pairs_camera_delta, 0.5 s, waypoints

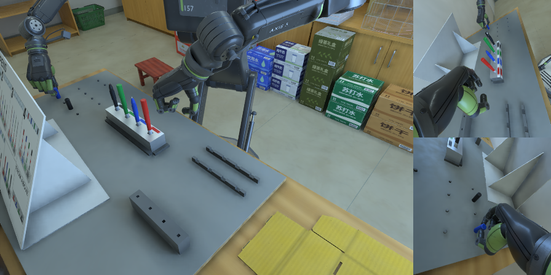R -538 -156 974, 3 75 66, 27 63 -73, 3, tips 18 33 106, 19 59 108, 7 44 68, -10 40 60, -21 39 55. L -66 -54 633, 3 75 66, 96 17 -24, 10, tips 17 -29 107, 18 -65 108, 7 -44 74, -10 -40 66, -22 -39 60. Base. Camera 1361, -3 -75 -66

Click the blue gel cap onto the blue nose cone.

R: position x=+0 y=+0 z=+0 grip=-3 thumb thumb_x=+0 thumb_y=+1 thumb_z=+0 index index_x=+1 index_y=-4 index_z=-1 middle middle_x=+0 middle_y=+0 middle_z=-2 ring ring_x=+0 ring_y=+2 ring_z=-2 little little_x=+0 little_y=+0 little_z=-1 | L: position x=+0 y=+0 z=+0 grip=-1 thumb thumb_x=+0 thumb_y=+0 thumb_z=+0 index index_x=+0 index_y=+0 index_z=+0 middle middle_x=+0 middle_y=+0 middle_z=+0 ring ring_x=+0 ring_y=+0 ring_z=+0 little little_x=+0 little_y=-1 little_z=+0 | base forward=+0 left=+0 turn_left=+0.0
